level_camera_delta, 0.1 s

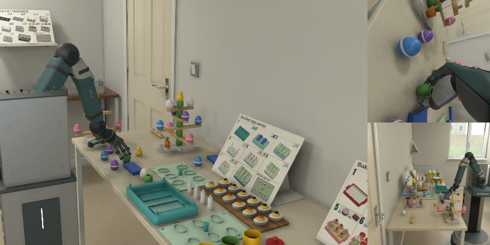R -265 719 1888, 49 86 -10, 20 0 98, 30, tips 15 22 124, 21 68 126, 4 67 126. Base. Camera 745, 1 27 96, 100 -3 0

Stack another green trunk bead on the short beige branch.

R499479501500500500485t501511498i500492498m500498498 B500500500
